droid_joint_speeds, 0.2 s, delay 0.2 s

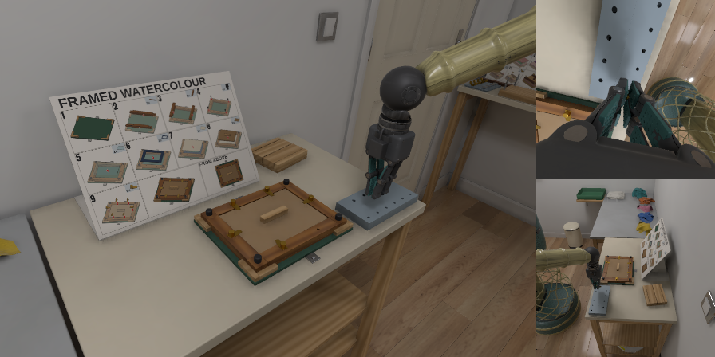R joints 128 56 35 119 98 62 -36, 625 -331 886, 0 0 -100, -100 5 0, 6. Torso joints 626. Camera 289 324 1316, 63 -58 -52, -65 -76 5

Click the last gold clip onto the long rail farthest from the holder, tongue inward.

[-0.20, -0.42, 0.25, -0.06, 0.08, -0.08, 0.35, 0.95, 0.001]
